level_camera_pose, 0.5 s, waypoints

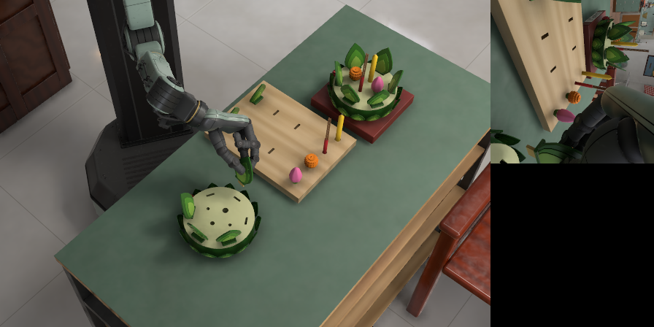R -11 1346 956, 41 59 -69, 77 17 61, 3, tips 19 42 148, 32 63 151, 9 65 149, -14 52 68. Base. Camera 1480, -1 81 58, 100 1 0
R497837489541559431577517561003t500500500i500500500m500500500r500500500 B500500500

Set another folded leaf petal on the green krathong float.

R494841483553558438567515572000t504519494i497489496m499492496
